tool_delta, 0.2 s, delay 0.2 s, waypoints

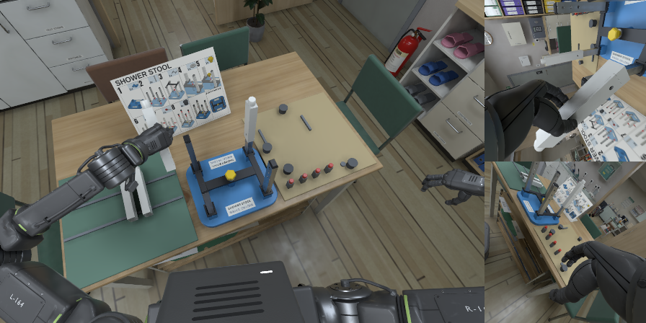R 554 641 241, 1 100 0, -74 1 67, 52, tips 12 7 104, 20 72 106, 5 72 105, -9 34 56, -18 32 50. L -227 585 393, -31 58 75, -93 -2 -37, 22, tips 13 -21 104, 20 -56 105, 5 -55 106, -8 -35 48, -18 -35 43. Base. Camera 1683, 2 88 47, 100 -2 0

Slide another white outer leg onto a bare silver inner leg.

R499500501499500500501t500500500i500500500m500499500r500500499l501500499 L459447471501459500485t502480493i499509497m499510496r500500501l500501501 B500500500
